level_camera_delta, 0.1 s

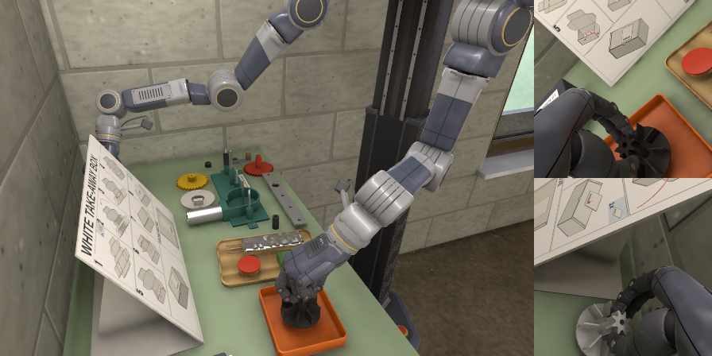R -405 534 813, 0 100 0, -12 0 -99, 21, tips 15 29 124, 24 65 125, 6 64 125, -10 43 56, -22 41 51. L 68 520 468, 0 100 0, 99 0 15, 20, tips 15 -28 124, 23 -63 125, 7 -64 125, -10 -43 56, -22 -42 51. Base. Camera 601, 0 51 86, 100 -1 0

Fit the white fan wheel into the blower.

R527477525500506500485t501511497i499494498m500494498r500500500l500500500 L500516500500500500485t501486496i499507498m500508497r500500500l500500500 B500500500
